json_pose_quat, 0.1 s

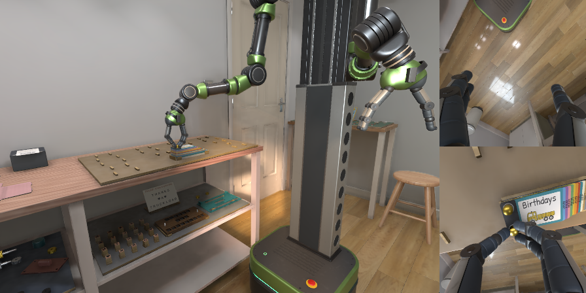R 527 -355 87, 0 1 -100, -99 15 0, 5, tips 0 -13 145, 12 10 146, -12 10 146. L 321 391 213, 0 0 -100, -58 82 0, 126, tips 0 75 145, 12 -74 147, -12 -74 147. Base. Camera 1017 530 295, -63 -75 -22, -76 65 -3
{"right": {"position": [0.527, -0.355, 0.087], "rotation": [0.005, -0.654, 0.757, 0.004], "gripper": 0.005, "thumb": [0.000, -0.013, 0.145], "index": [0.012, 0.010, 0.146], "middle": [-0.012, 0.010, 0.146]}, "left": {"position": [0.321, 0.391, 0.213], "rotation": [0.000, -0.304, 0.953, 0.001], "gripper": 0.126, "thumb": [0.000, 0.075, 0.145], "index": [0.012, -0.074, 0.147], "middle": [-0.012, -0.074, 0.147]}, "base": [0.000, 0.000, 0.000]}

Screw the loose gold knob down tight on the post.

{"right": {"position": [0.526, -0.356, 0.087], "rotation": [0.001, -0.656, 0.755, 0.000], "gripper": 0.000, "thumb": [0.000, -0.004, 0.142], "index": [0.012, 0.005, 0.145], "middle": [-0.012, 0.005, 0.144]}}
